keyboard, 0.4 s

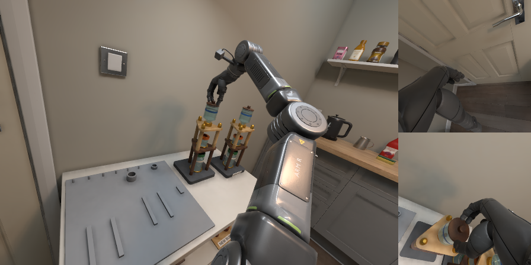R 93 107 667, 1 100 1, -45 -1 89, 44, tips 15 15 123, 23 75 126, 6 74 125, -10 40 62, -22 39 58. L -443 118 1, 0 100 0, 92 0 -38, 96, tips 15 12 123, 21 -106 124, 4 -106 125, -13 -107 122, -28 -104 102. Base. Head -68 17. Camera 500, 9 37 92, 97 -23 0

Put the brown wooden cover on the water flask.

R> d9 r26 s3 x4 thumb 0 1 1 ring 0 -1 3
